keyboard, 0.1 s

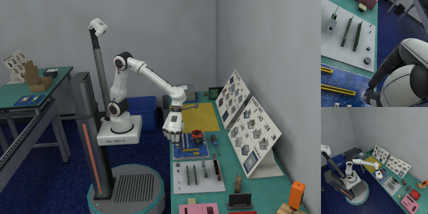R 17 984 1401, 0 100 -2, -31 -2 -95, 0, tips 22 51 176, 23 80 178, 9 64 89, -14 60 80, -31 60 72. Base. Camera 1048, -4 46 89, 100 9 0

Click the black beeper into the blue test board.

> f5 w8
